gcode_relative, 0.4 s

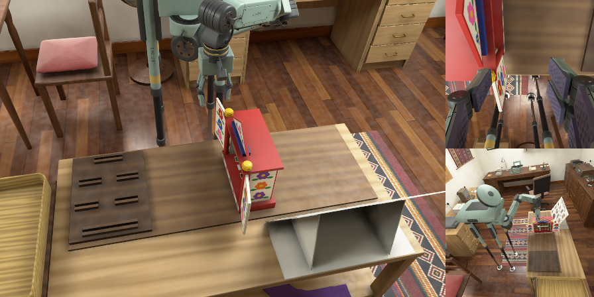R 611 35 1089, -1 0 -100, 7 -100 0, 60. Base. Camera 1439 -100 1782, -66 14 -74, 15 99 5

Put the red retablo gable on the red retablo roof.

M2
